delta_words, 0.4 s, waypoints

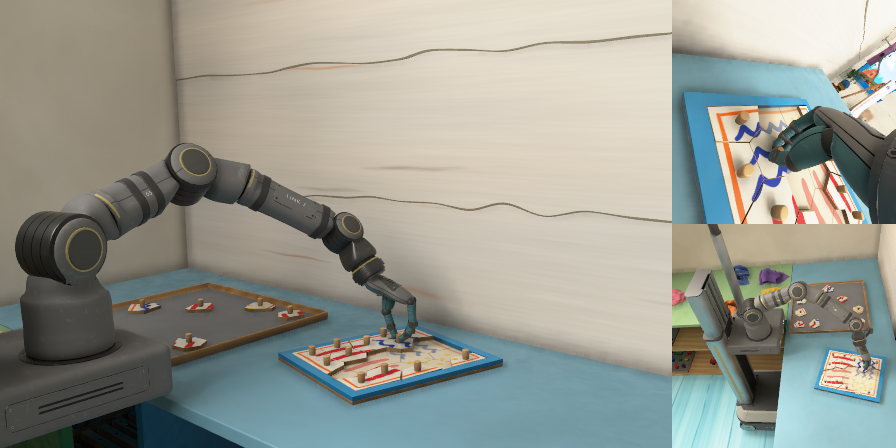R 104 437 1401, 1 100 -1, 88 -1 -47, 5, tips 13 30 104, 17 47 105, 3 47 106. Base. Camera 1228, -1 16 99, 100 3 0

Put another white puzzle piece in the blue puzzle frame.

R right 0 open 21t499486499i498508499m501508499 B500500500
